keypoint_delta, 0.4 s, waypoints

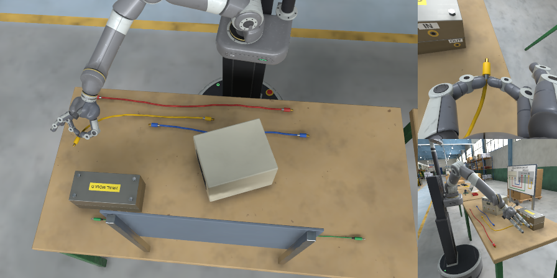R -576 1435 660, -39 75 -54, -90 -18 39, 2, tips 0 -15 159, 30 96 175, 0 10 162, -30 96 175. Base. Camera 2408, -3 91 40, 100 3 0

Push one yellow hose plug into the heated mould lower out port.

R517553461532497485538499474t500516490i500499500m500474482r500500500 B500500500
